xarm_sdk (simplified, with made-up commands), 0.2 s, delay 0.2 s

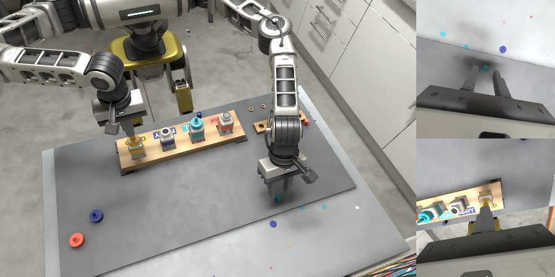R 432 -108 153, 1 1 -100, 1 -100 -1, 0. L 669 231 52, 33 1 -94, 1 -100 0, 34. Base. Camera 869 -47 763, -50 18 -85, 31 95 2
right.set_servo_cartesian([432.1, -108.1, 153.1, -179.5, -0.8, 0.5])
right.set_gripper_position(0)
left.set_servo_cartesian([669.0, 231.1, 51.5, -179.9, -19.2, 0.7])
left.set_gripper_position(260)
base.move(0.0, 0.0, 0.0)

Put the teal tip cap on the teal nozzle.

right.set_servo_cartesian([431.7, -109.2, 133.2, -179.9, 0.3, 0.6])
left.set_servo_cartesian([678.4, 230.4, 27.3, -179.8, -19.0, 0.6])
